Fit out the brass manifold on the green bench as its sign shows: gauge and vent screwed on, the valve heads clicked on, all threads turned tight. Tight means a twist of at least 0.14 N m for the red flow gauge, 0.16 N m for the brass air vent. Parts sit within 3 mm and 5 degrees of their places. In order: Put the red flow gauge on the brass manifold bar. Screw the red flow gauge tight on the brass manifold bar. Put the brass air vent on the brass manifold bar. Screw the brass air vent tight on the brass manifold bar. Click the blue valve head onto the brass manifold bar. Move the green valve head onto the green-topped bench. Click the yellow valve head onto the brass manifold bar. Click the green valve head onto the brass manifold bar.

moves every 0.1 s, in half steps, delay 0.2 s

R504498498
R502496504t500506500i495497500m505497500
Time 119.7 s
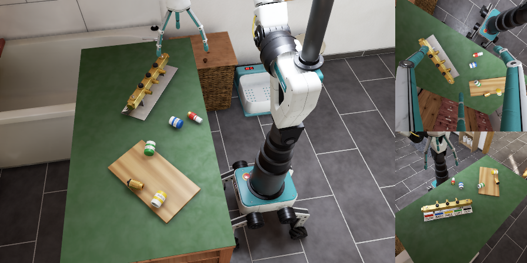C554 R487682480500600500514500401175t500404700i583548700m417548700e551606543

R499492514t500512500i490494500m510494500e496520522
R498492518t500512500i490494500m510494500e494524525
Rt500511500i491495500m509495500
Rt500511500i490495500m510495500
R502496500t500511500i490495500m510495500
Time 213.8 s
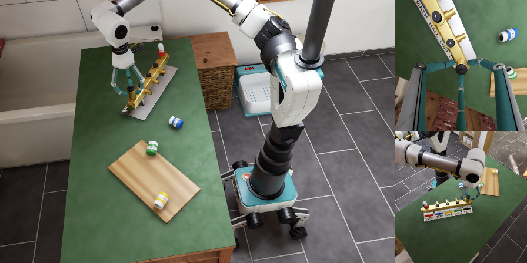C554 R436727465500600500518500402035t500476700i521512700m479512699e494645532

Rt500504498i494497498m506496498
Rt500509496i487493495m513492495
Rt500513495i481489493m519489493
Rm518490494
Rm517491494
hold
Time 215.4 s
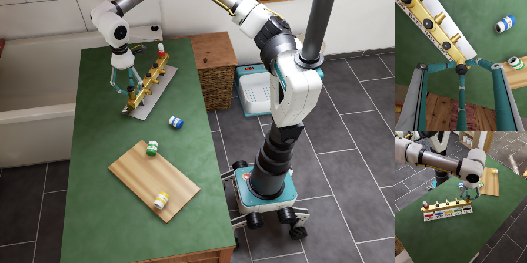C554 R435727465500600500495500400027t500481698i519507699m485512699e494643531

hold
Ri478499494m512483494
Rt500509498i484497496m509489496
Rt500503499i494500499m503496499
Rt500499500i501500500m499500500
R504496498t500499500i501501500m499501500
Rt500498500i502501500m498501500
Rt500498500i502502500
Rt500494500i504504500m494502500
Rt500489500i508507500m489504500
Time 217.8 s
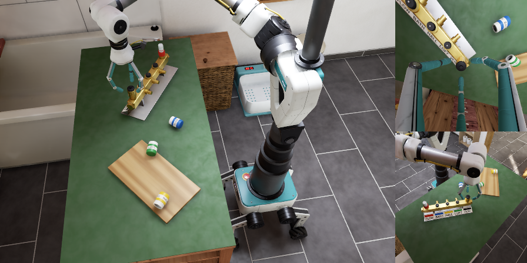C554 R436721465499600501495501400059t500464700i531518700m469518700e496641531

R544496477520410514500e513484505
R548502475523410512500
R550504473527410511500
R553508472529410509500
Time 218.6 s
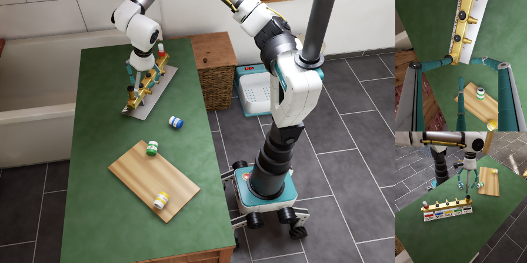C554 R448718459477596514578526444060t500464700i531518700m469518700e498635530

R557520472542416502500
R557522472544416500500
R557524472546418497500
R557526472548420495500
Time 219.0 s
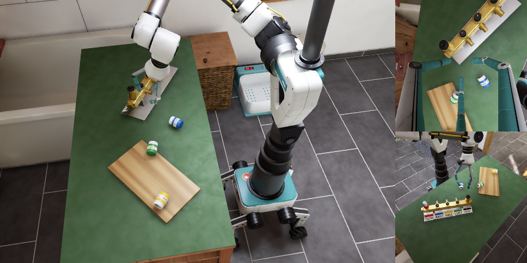C554 R456721456467592521594535495060t500464700i531518700m469518700e497631524

R557528472550422495500e482480425
R555530472552422495500e483480413
R555532472556424492500e482482403
R555536472557426492500e479490396
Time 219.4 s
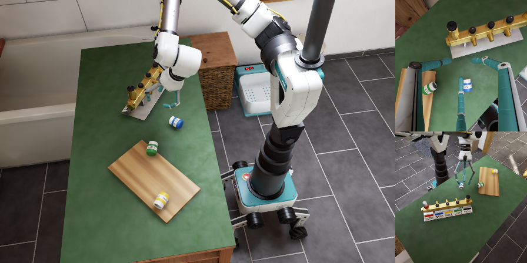C554 R464724452458587526587530540060t500464700i531518700m469518700e494627513

R553540472559428490500e480496385
R550544475559430488500e484504381
R546546477559436488500
R538546482553444489500
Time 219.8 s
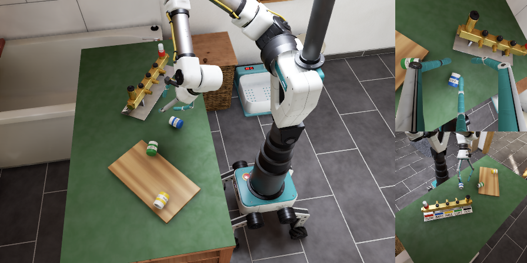C554 R473730448447578533556503583060t500464700i531518700m469518700e491625495

R529544487545454491500
R519536492531470493500
R512528495518482496500
R506518497
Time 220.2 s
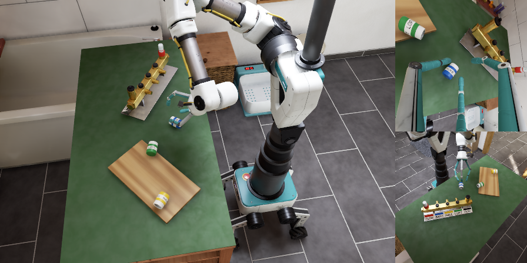C554 R479738445440571537525472593060t500464700i531518700m469518700e489627475

hold
hold
hold
hold
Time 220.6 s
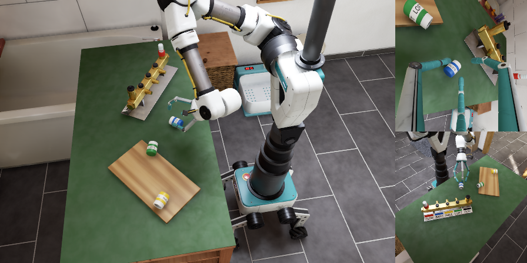C554 R480742445438569538517464592060t500464700i531518700m469518700e488630469

R504506500
R504516502502500498500
R504530504
R504540502
R504544502
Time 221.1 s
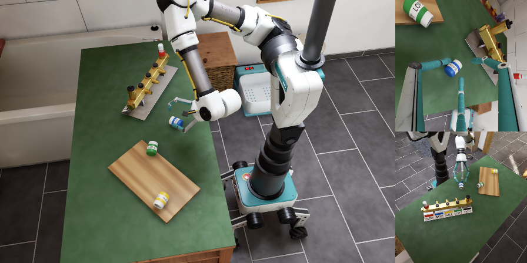C554 R480743445438569538516464592060t500464700i531518700m469518700e488631469

R504542500
R504532498
R504522498
R502512498
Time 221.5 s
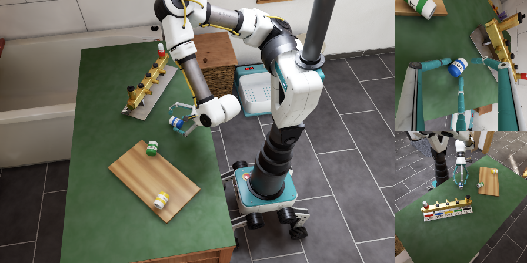C554 R480751445439569538516463592060t500464700i531518700m469518700e485636466

hold
hold
hold
Rt500503500i497498500m502499500
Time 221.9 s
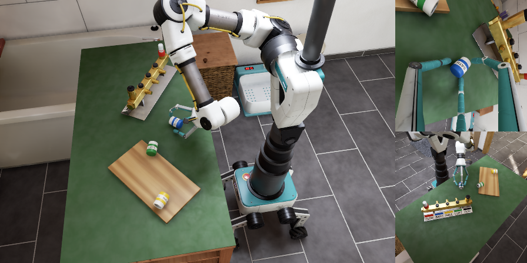C554 R480753445439569538516464592060t500464700i531518700m469518700e485639464

Rt500505500i496497500m504498500
Rt500505500i496497500
Rt500505500i495497500m504497500
Rt500506500i495498500m504497500
Rt500506500i495498500m504497500
Rt500506500i495497500m505498500
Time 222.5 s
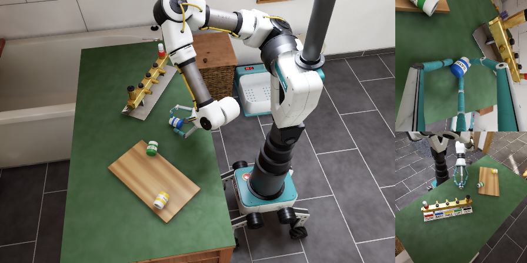C554 R480753445439569538516464592049t500470700i526515700m473516700e485639464

Rt500506500i495497500m505498500
Rt500505498i495497498m506497498
Rt500512496i485491495m515490495
Rt500519493i476486490m524484490
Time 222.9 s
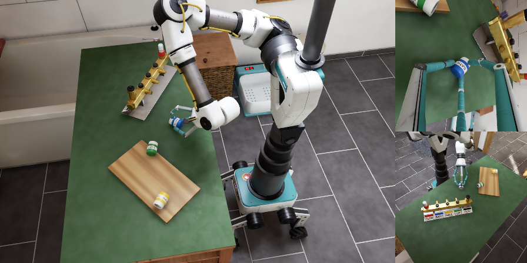C554 R480753445439569538516464592040t500475700i522513700m476514700e485639464

Rt500520493i474485490m526483490
R504496498
R504484500
R502466502498500498500m526482490e511466527
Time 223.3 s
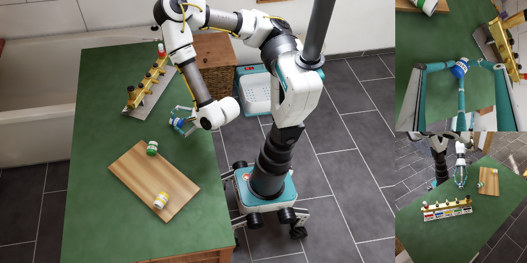C554 R480753445439569538516464592036t500478698i520512699m478514699e485639464

R497436510489500493500i476486491
R490414523478502484500
R482408544468504477500e547418720
R476416561461504472500e563446765
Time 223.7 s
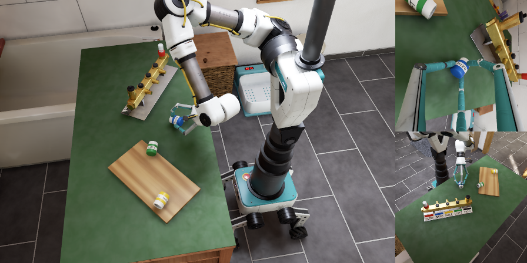C554 R480749446440571537516465592035t500478698i519512699m477514699e486634468

R473428571459504468500e581486783
R470438577459504468500
R466446582458506466500t500519495i476487491m526481490
R461450592456506464500
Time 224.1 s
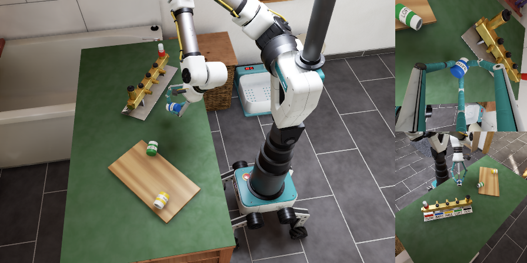C554 R477736453452585523514482597035t500478698i519512699m477514699e495624508

R456454601456508460500
R453460611455508456500
R451466615455508454500
R450472618457508452500e573620587
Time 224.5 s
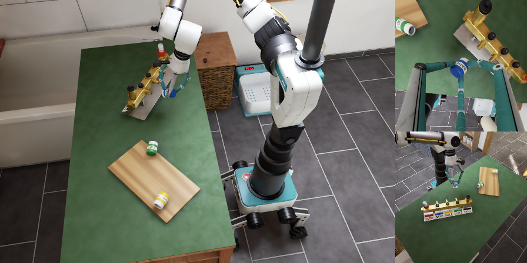C554 R472728467472596502516503599035t500477699i519512699m477513699e513638549

R450476618457508452500i477487491m526483490
R450482618459510450500
R451486615461508448500
R451492612463508448500
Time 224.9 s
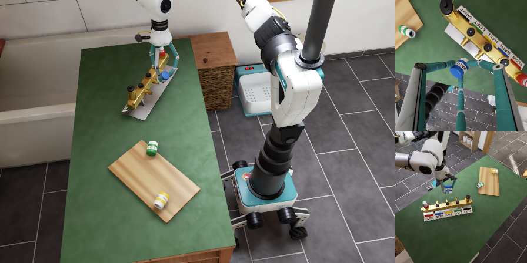C554 R466724483495598480523520595035t500477699i519512699m477513699e526658566

R455498607464508447500
R459506593469506451500
R467508574473504456500e434512462
R479512546481504470500
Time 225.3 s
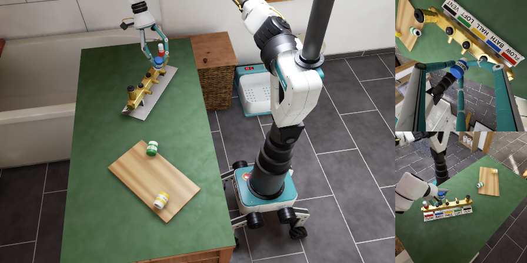C554 R458722503526586455538533586035t500477699i519512699m477513699e524664566

R489510527488502481500
R497506512495502490500
hold
Rm526482489
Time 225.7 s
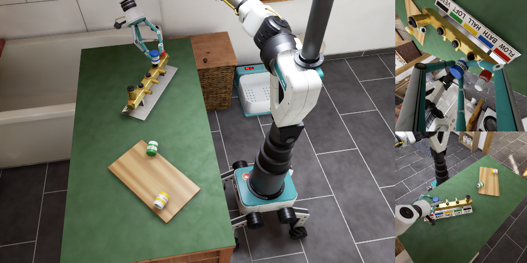C554 R454723512541572444547536581035t500477699i519512699m477513699e515666561

hold
hold
R502498496504500502500
R499502494511500507500
R499504492513500509500
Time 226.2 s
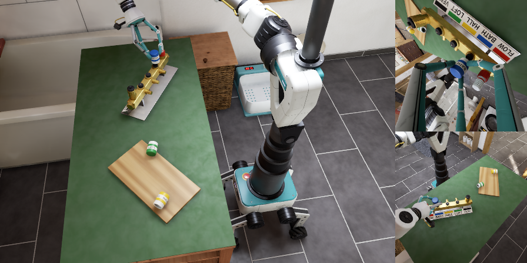C554 R454723513542571443548536580035t500477699i519512699m477513699e514666561

R499506494511500507500
R502508496
R502510498
R502512498
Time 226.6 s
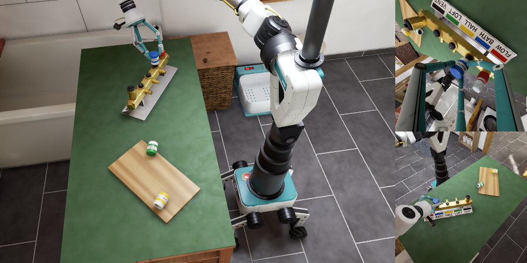C554 R454725513540575447547533582035t500477699i519512699m477513699e515665561

R504512498
R504510498
R504510498
R504510498
